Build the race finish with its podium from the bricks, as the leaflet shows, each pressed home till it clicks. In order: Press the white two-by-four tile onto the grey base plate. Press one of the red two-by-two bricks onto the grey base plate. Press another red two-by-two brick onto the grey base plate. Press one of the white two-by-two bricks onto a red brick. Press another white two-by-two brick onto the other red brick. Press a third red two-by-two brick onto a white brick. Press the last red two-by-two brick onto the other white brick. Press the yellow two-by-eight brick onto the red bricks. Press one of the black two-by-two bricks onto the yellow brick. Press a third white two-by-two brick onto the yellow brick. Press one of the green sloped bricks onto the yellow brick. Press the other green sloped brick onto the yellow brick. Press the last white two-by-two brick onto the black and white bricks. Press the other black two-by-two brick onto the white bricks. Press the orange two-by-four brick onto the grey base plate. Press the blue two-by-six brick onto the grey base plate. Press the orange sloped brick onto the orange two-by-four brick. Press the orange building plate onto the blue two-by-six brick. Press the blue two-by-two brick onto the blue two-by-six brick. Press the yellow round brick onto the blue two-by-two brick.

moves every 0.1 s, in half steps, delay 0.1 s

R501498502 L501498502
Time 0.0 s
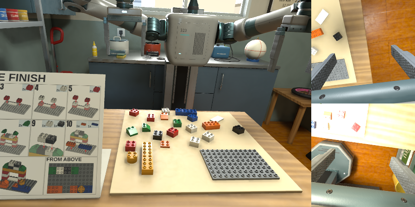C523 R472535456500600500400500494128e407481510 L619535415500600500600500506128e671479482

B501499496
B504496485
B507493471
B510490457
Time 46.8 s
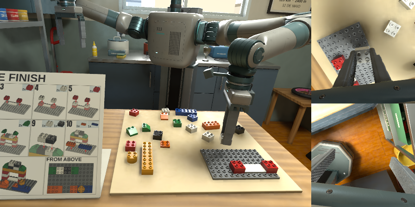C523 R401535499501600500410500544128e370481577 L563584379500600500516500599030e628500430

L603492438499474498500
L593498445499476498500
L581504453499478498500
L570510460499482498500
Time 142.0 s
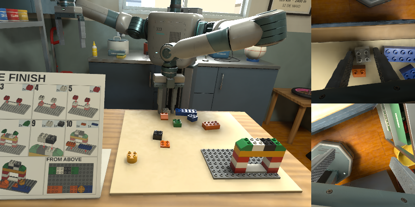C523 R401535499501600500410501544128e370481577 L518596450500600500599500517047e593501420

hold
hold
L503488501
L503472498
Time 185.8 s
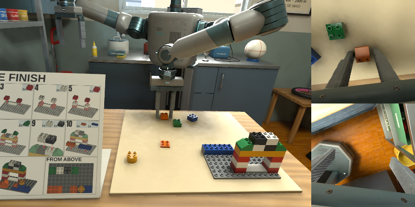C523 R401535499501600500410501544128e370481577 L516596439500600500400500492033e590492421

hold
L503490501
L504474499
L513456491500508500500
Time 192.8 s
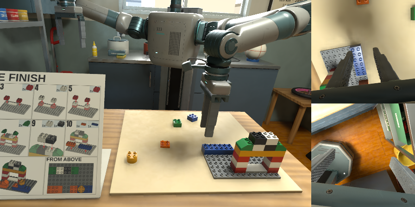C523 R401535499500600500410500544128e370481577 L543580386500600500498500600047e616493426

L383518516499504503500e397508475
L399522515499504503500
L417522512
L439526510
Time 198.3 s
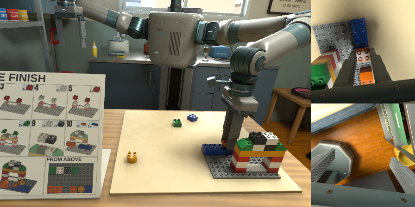C523 R401535499501600500410500544128e370481577 L564589382500600500494500600031e629499431

L503504501
L501504502
L501504502
hold
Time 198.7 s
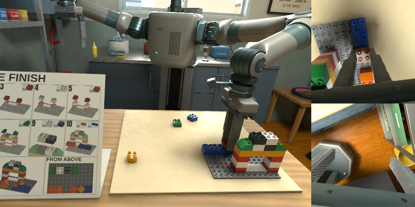C523 R401535499501600500410500544128e370481577 L564590381500600500494500600031e629499431

hold
L501504502500500500510
L501502502500500500506
hold
hold
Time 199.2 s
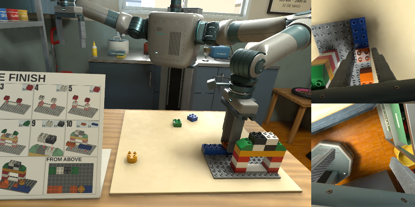C523 R401535498501600500410500544128e370481577 L564591381500600500494500600037e629499431

L499488503
L499472503
L501466502
L503472501
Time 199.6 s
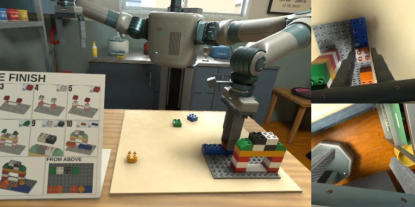C523 R401535499501600500410500544128e370481577 L564589381500600500494500600037e630499431

L504486502
hold
hold
L501498502500498500472
hold
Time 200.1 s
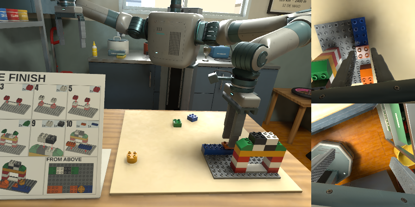C523 R401535499501600500410500544128e370481577 L565586381500600500494500600037e630498432

hold
hold
L501502502
L501508502
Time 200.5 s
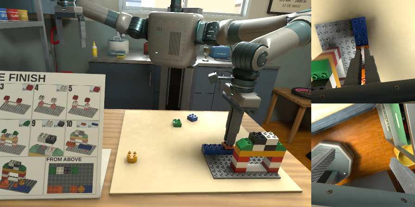C523 R401535499501600500410500544128e370481577 L565586381500600500493500600007e630498432

L501516502
L501522502
L501524502
L501530504
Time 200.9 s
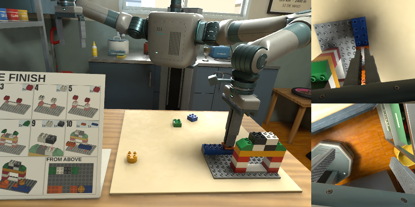C523 R401535499501600500410500544128e370481577 L565588381500600500493500600007e630498432

L502528503
hold
L502522503
L502508503
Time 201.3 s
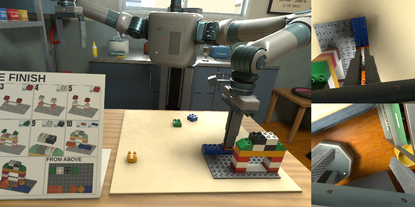C523 R401535499501600500410501544128e370481577 L565589381500600499493501600007e630499431

L502502503
hold
L501500504
Le497494499
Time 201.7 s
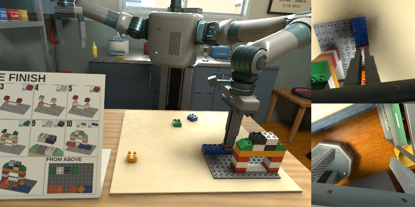C523 R401535498501600500410500544128e370481577 L565588381500600500493500600007e630499431

hold
hold
hold
L499498503
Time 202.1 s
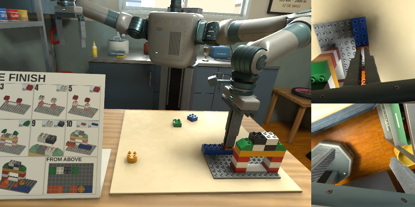C523 R401535499501600500410500544128e370481577 L565588381500600500493500600007e630498432

L501494504500500500540
L498482511500498500500
L494468523500496500500
L486464548500488500500
L478466575500482500500
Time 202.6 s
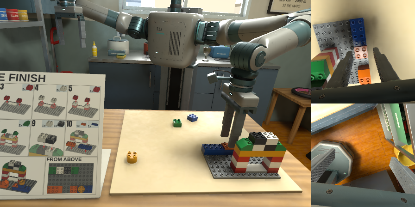C523 R401535498501600500410500544128e370481577 L564586383500600500492500600047e631497432

L469474600500474500500
L463482621501468502500e512482511
L458488634501464502500
L458494642501462502500
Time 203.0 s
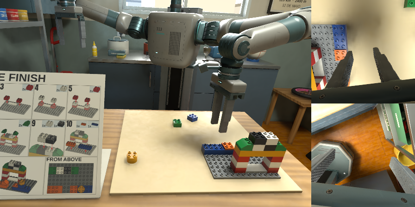C523 R401535499501600500410500544128e370481577 L559582399500600499477501597047e634495434

L458500642501462502500
L460506638503464501500
L464512625503466501500
L468516610503470501500e467492483
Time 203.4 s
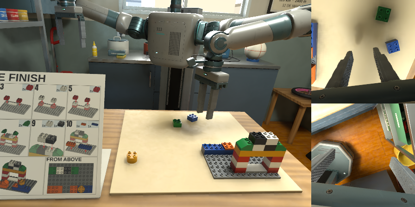C523 R401535499501600500410500544128e370481577 L552582421500600499458501591047e634493435

L473520593503476501500
L479522577503480501500
L485526553501486502500
L492528534500492500500
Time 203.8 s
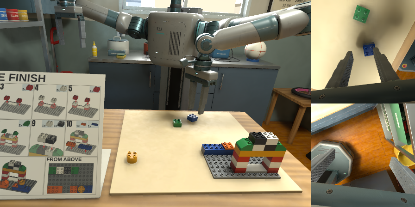C523 R401535499501600500410500544128e370481577 L547585435500600500446500584047e629492432

L497520517500496500500
hold
L501504504
hold
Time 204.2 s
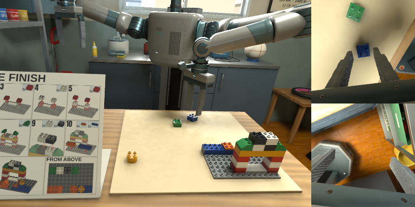C523 R401535498501600500410500544128e370481577 L546589438500600500443500582047e626493431

hold
hold
L500520500
L500540500
L501546502
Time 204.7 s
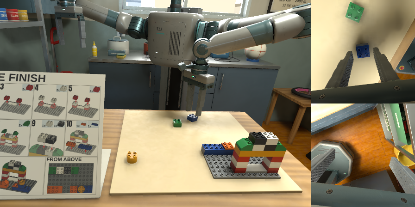C523 R401535499501600500410500544128e370481577 L546590438500600500443500582047e626494430

L501536502
L501520502
hold
hold
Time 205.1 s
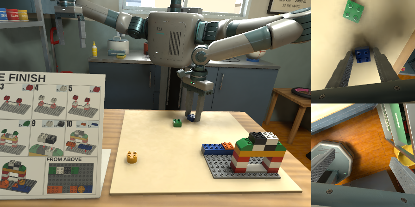C523 R401535499501600500410500544128e370481577 L546596438500600500443500582047e625498429

hold
hold
L501498502500500500471
hold
hold
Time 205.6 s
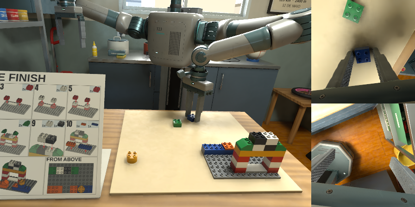C523 R401535499501600500410500544128e370481577 L546596438500600500443500582031e625498429

hold
L502492496
L503478491500502500500e505484504
L507466474500506500500e508476509
L508460454500512500500
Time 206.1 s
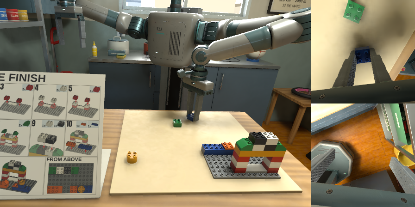C523 R401535499501600500410500544128e370481577 L546595438500600500444500583031e625497429

L513460429500520500500
L515462408500526500500
L519464388500530500500
L521468377500534500500
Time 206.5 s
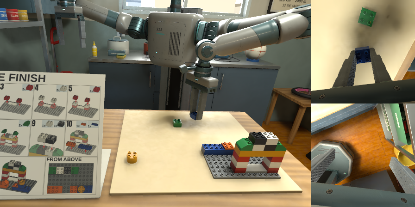C523 R401535499501600500410500544128e370481577 L548589428500600500452500588031e628494432

L522472372498534501500e497496499
L521476370497536499500e489496495
L522482375497534499500e482498491
L520488383497532499500e478502488
